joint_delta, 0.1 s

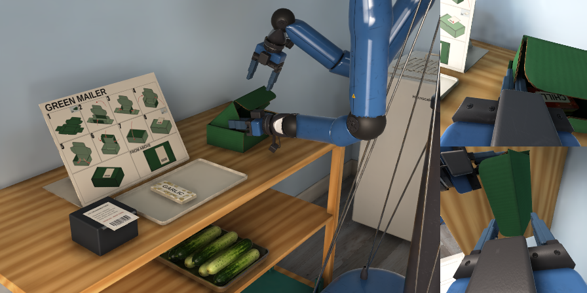R joints -35 19 106 -10 -107 -67, 514 40 215, 34 4 -94, 93 12 34, 69. L joints -21 -14 90 -96 -29 103, 532 160 93, 98 15 -16, 15 -99 3, 6. Torso joints 738. Base. Camera -524 1486 731, 59 -70 -39, -77 -64 0

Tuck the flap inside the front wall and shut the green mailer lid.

R493501492500509512500 L500501498498499503494 B500500500
